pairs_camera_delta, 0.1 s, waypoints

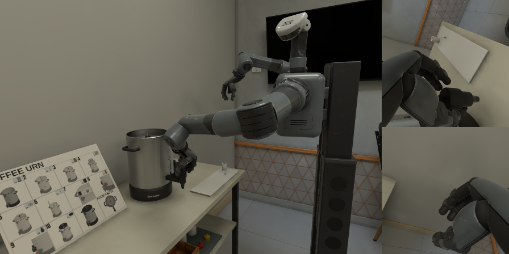R 227 -173 1506, 3 98 21, -66 -14 74, 30, tips 16 23 124, 26 70 125, 6 70 125, -13 40 66. L -32 187 1078, -30 83 47, -68 16 -72, 46, tips 17 -15 124, 26 -77 125, 6 -78 125, -13 -40 65. Base. Camera 539, -3 -98 -20

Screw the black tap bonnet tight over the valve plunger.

R: position x=+0 y=+0 z=+1 rotation rx=+0.0 ry=-0.2 rz=+0.1 grip=+1 thumb thumb_x=+0 thumb_y=-1 thumb_z=+0 index index_x=+0 index_y=+0 index_z=+0 middle middle_x=+0 middle_y=-1 middle_z=+0 ring ring_x=+0 ring_y=+0 ring_z=-1 | L: position x=+0 y=-1 z=+1 rotation rx=-0.4 ry=-17.5 rz=-3.4 grip=-1 thumb thumb_x=+0 thumb_y=+1 thumb_z=+0 index index_x=+0 index_y=+0 index_z=+0 middle middle_x=+0 middle_y=+0 middle_z=+0 ring ring_x=+0 ring_y=+0 ring_z=+1 | base forward=+0 left=+0 turn_left=-0.1
